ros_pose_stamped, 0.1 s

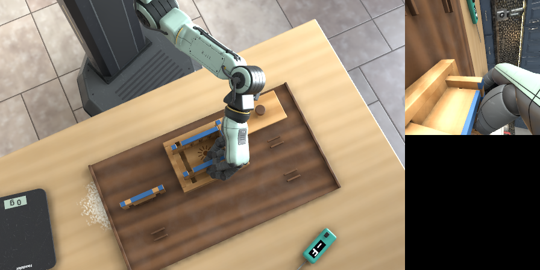R 624 -198 68, -25 -65 -71, 93 -37 1, 9, tips 19 39 149, 31 66 150, 8 67 150, -14 52 67. Base. Camera 783 -400 1315, -18 19 -96, 72 69 0
pose: {position: {x: 0.6245, y: -0.1980, z: 0.0676}, orientation: {x: 0.766, y: 0.521, z: -0.311, w: 0.215}}
gripper: {position: 0.0086}
thumb: {thumb_x: 0.0190, thumb_y: 0.0391, thumb_z: 0.1492}
index: {index_x: 0.0310, index_y: 0.0663, index_z: 0.1505}
middle: {middle_x: 0.0084, middle_y: 0.0673, middle_z: 0.1496}
ring: {ring_x: -0.0139, ring_y: 0.0518, ring_z: 0.0675}
base: {forward: 0.0000, left: 0.0000, turn_left: 0.000}

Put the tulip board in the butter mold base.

pose: {position: {x: 0.6238, y: -0.1973, z: 0.0685}, orientation: {x: 0.765, y: 0.521, z: -0.311, w: 0.214}}
gripper: {position: 0.0091}
thumb: {thumb_x: 0.0191, thumb_y: 0.0395, thumb_z: 0.1491}
index: {index_x: 0.0310, index_y: 0.0672, index_z: 0.1505}
middle: {middle_x: 0.0083, middle_y: 0.0683, middle_z: 0.1496}
ring: {ring_x: -0.0138, ring_y: 0.0519, ring_z: 0.0675}
base: {forward: 0.0002, left: 0.0000, turn_left: 0.000}
